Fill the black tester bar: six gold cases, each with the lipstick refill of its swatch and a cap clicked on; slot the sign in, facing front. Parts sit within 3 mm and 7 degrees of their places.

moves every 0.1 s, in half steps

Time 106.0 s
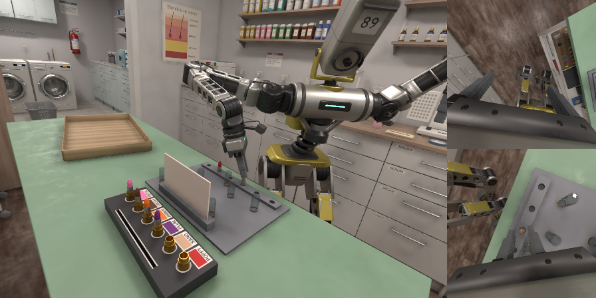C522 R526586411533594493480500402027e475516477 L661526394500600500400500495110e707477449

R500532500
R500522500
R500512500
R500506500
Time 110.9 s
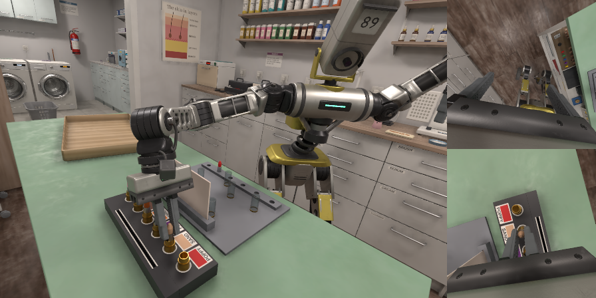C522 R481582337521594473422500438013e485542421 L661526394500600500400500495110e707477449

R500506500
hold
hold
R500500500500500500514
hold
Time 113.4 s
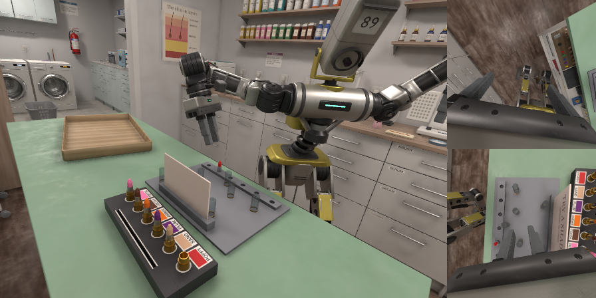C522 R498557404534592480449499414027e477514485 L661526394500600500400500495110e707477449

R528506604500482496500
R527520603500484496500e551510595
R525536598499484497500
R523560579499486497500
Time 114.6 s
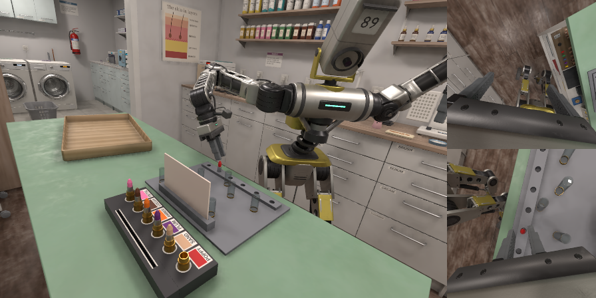C522 R506581432539591484463500407027e493517511 L661526394500600500400500495110e707477449

hold
hold
hold
R500520500
R500538500
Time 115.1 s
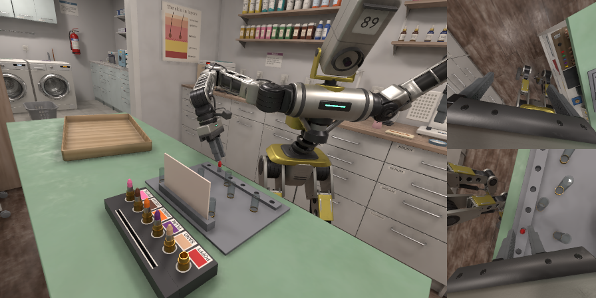C522 R506583432539591484463500407027e492517511 L661526394500600500400500495110e707477449

R500542500
R500534500e493510492
R500522500e496510496
R498510499
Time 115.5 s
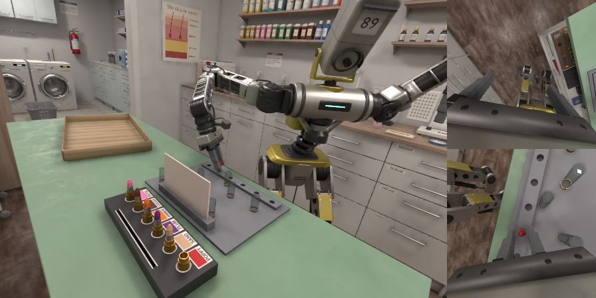C522 R506591432539591484463500407027e491519509 L661526394500600500400500495110e707477449

R498504499
hold
hold
R502500501500500500473
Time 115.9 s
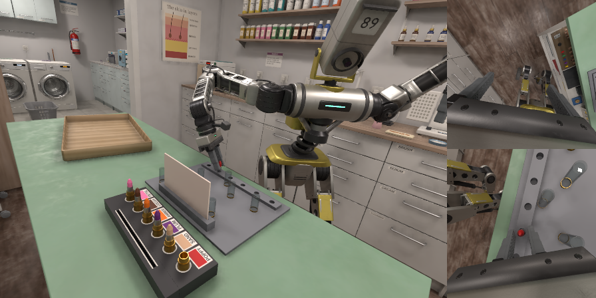C522 R506591432539591484463500407027e491519509 L661526394500600500400500495110e707477449

hold
R500500500
hold
R500496500
R500474500
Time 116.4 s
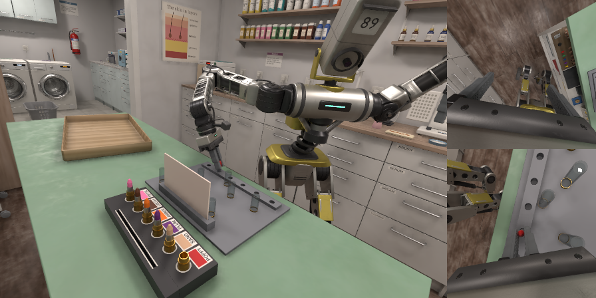C522 R506591432539591484463500407013e491519509 L661526394500600500400500495110e707477449

R500446500
R500418496500502500500
R499400488500506500500e508492506
R497394474501510498500
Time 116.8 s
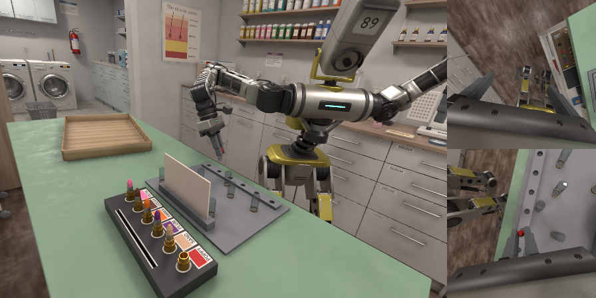C522 R506575431538591484461500408013e493516511 L661526394500600500400500495110e707477449

R494398459501516498500
R490418435501526498500
R488440418498534499500
R486468408498538499500
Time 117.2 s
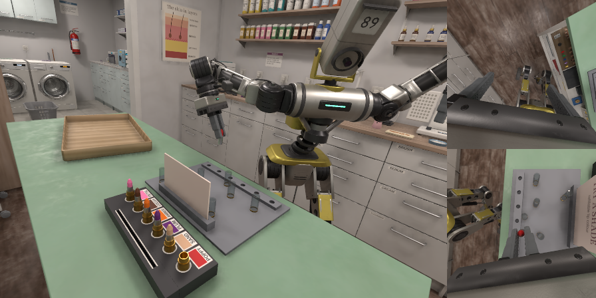C522 R504557418535591478446500416013e487512503 L661526394500600500400500495110e707477449

R485488405498540499500
R485498405500540500500
R483500404499540502500
R483500404497540501500e468506426
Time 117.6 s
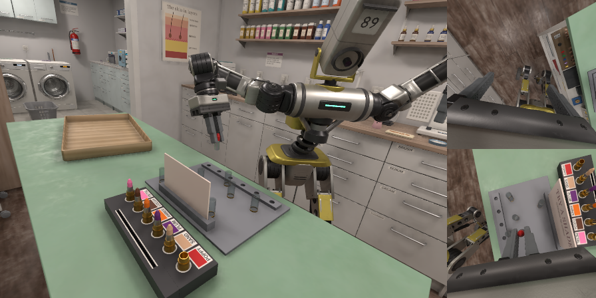C522 R501555398527591469424501435013e480509487 L661526394500600500400500495110e707477449

R482500406497542501500
R482500406498542499500
R484500407500540500500
R484500407499540502500
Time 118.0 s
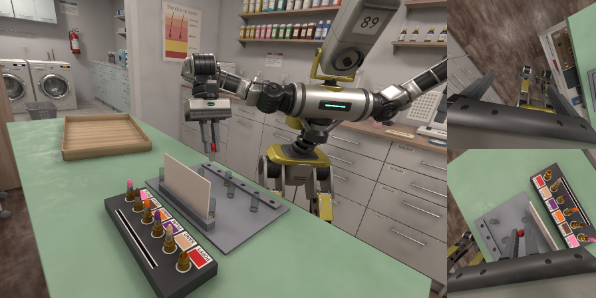C522 R498555379517591462408501460013e474514470 L661526394500600500400500495110e707477449

R481502408499540502500
R481502408499540502500
R481502408499540502500e509602379
R481500408499542502500e527586379
